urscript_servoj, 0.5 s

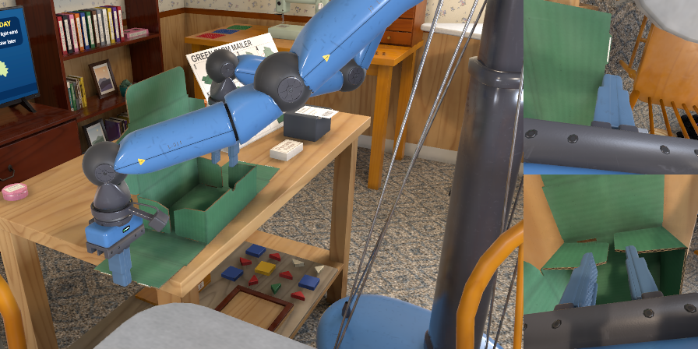R joints -26 16 89 0 -103 -45, 484 -14 844, 1 0 -100, -94 33 -1, 36. L joints 16 41 33 0 -74 -38, 620 371 773, 0 0 -100, 39 92 1, 0. Torso joints 700. Base. Camera 304 1138 1343, 7 -90 -42, -100 -8 -1
servoj([-0.4601, 0.2723, 1.5466, -0.0016, -1.8064, -0.7771]) # right
rq_move(157) # right
servoj([0.2773, 0.7199, 0.5818, -0.0045, -1.2992, -0.6715]) # left
rq_move(255) # left
set_torso([0.700])
set_base([0.000, 0.000, 0.0000])

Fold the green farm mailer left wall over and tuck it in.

servoj([-0.4554, 0.2712, 1.5157, 0.0015, -1.7845, -0.7792]) # right
rq_move(152) # right
servoj([0.3354, 0.5168, 0.9455, 0.1617, -1.2989, -0.7647]) # left
rq_move(254) # left
set_torso([0.699])
